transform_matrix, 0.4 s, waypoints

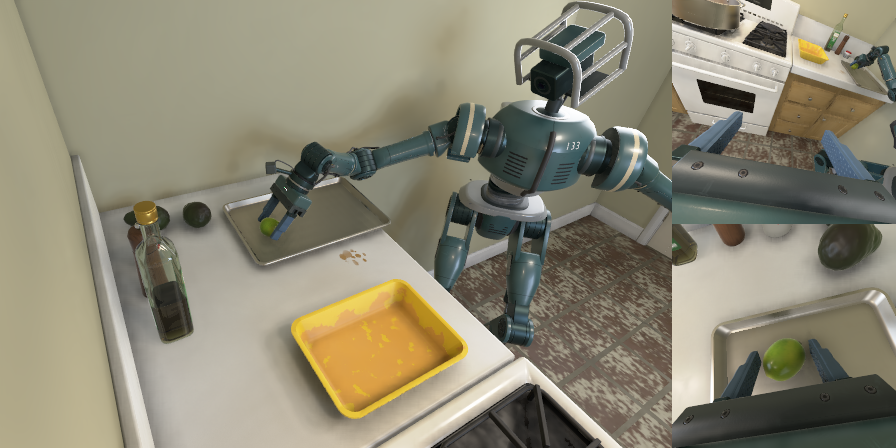R 499 -663 31, 42 -43 -80, -71 -71 0, 67. L 331 404 161, 57 -70 -43, -75 -66 9, 110. Camera 1249 -356 659, -78 -15 -60, -24 97 8
right matrix: 0.564 -0.708 0.424 0.499 -0.564 -0.706 -0.429 -0.663 0.603 0.003 -0.798 0.031; gripper: 0.067
left matrix: 0.349 -0.747 0.566 0.331 -0.269 -0.658 -0.703 0.404 0.898 0.093 -0.431 0.161; gripper: 0.110

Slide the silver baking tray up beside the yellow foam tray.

right matrix: 0.559 -0.708 0.431 0.478 -0.574 -0.706 -0.415 -0.666 0.598 -0.015 -0.801 0.081; gripper: 0.058
left matrix: 0.349 -0.747 0.566 0.331 -0.269 -0.658 -0.703 0.404 0.898 0.093 -0.431 0.162
